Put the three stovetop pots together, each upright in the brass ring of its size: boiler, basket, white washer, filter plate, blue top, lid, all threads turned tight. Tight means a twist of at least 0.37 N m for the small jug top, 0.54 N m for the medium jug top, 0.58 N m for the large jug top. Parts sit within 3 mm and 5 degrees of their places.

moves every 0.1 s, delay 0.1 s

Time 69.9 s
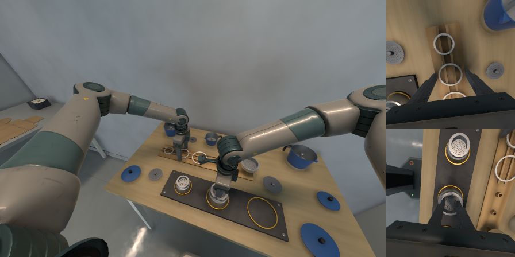C539 R528641316500600500532500595034e605538313 L485655381500600500531500595091e414550352

hold
hold
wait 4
R500499499500500500490 L500499499501500500478
R500498499500500500490
R500498499500500500490
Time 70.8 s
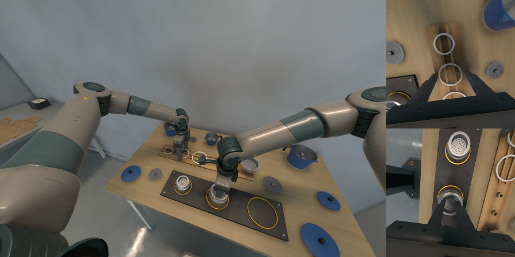C539 R528642316500600500532500595033e605539313 L485655381500600500531500595080e414550352

R500496499501500500496
R500490498
R502482499 L501499499500500500494
R509475503
R519472509 L501497499
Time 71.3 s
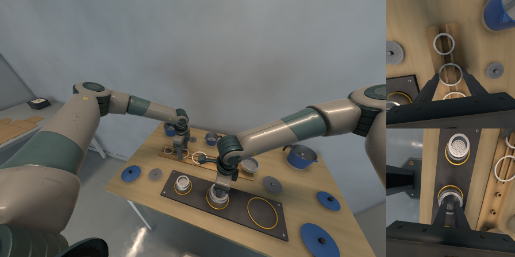C539 R528639316500600501532499595020e605537312 L485655381500600500531500595074e413550352

R534474520e532482478 L500490499
R547479530e540487473 L501481497
R554485539e542495472 L507471489
R556490544e537501475 L514465479
R553493548e527503481 L523465465
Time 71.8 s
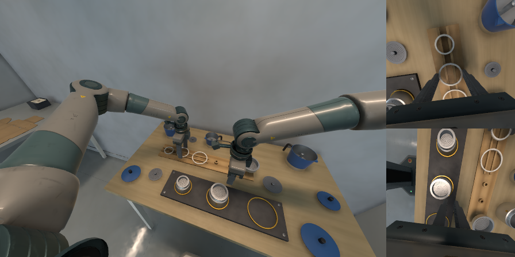C539 R542630325500600500532500595020e618530304 L485651380501600500531499595074e413547351

R550495552 L530468453
R545497556 L535473445e526481504
R541499559 L537477442e532482505
R536501562 L538481441e535483505
R531503565 L538483440499500500500
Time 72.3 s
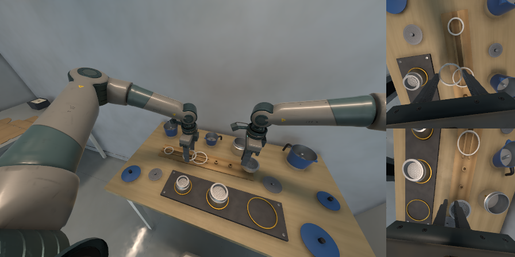C539 R562628347500600500532500595020e626533298 L497638362500600501531499595074e419538352

R525506567 L538486439
R520507568 L538488439
R515511568 L538490439
R510514566 L538493439e554494501
R506518554 L538499440e558497499
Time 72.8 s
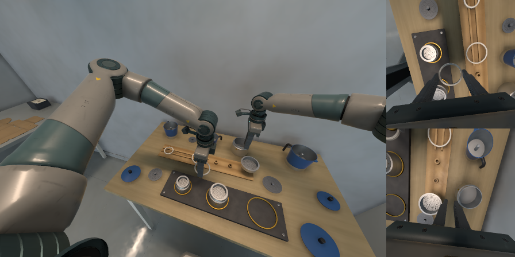C539 R573631375500600499532501595020e617540306 L513633338500600501531499595074e436533354

R502519538 L535505444
R500515520 L526512458
L516515473
R498502502 L507512488
L501507495
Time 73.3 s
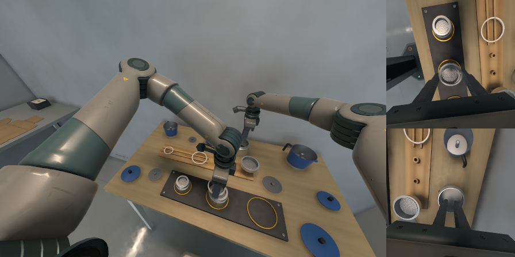C539 R575637391500600500532500595020e605549313 L526635318500600500531500595074e457533353

hold
R499499499500500500500 L499500499
R499499499
hold
hold
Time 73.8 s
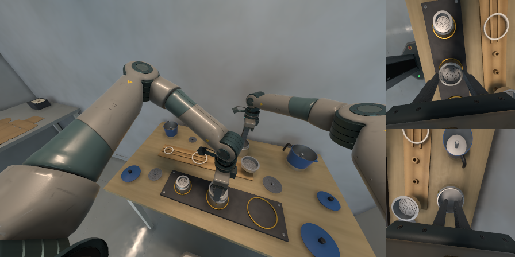C539 R575637391500600500532500595020e606549313 L526637317500600500531500595074e458535353

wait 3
R499499499 L499499499
R498498499 L498499499
hold
hold
R499499499
hold
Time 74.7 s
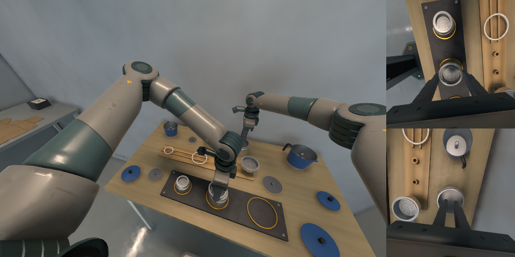C539 R574637391500600500532500595020e605549314 L526637317500600500531500595074e458535353

hold
R499499499500500500540
R499499499500500500540
R499499499500500500540
R500499499500500500540
R500499499500500500540
